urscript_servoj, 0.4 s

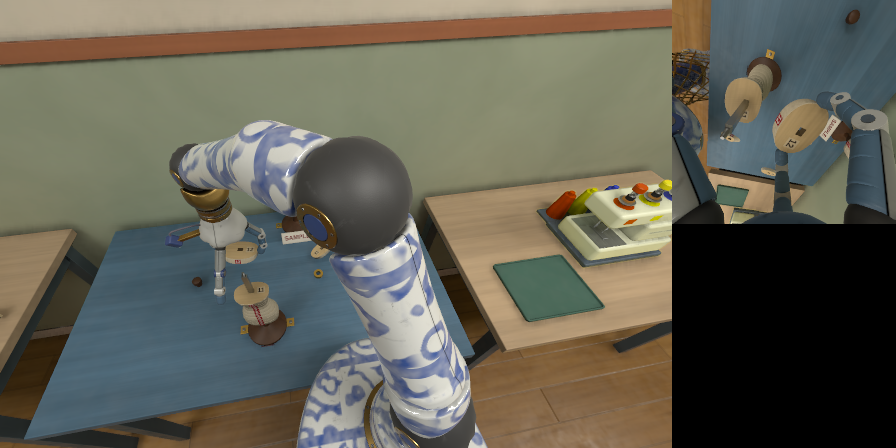R joints -38 22 4 96 -2 62 52, 410 305 271, 0 1 -100, 99 -17 0, 128, tips 0 -111 127, 46 22 148, -47 23 148. Torso joints 542. Base. Camera 17 139 803, 65 -10 -76, -15 -99 0
servoj([-0.6603, 0.3809, 0.0697, 1.6746, -0.0263, 1.0800, 0.9037])
rq_move(26)
set_thumb([0.000, -0.111, 0.127])
set_index([0.046, 0.022, 0.148])
set_middle([-0.047, 0.023, 0.148])
set_torso([0.542])
set_base([0.000, 0.000, 0.0000])

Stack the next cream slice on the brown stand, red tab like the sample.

servoj([-0.6193, 0.1630, 0.1025, 1.7937, -0.0131, 1.1835, 0.7224])
rq_move(53)
set_index([0.031, 0.020, 0.147])
set_middle([-0.031, 0.020, 0.147])
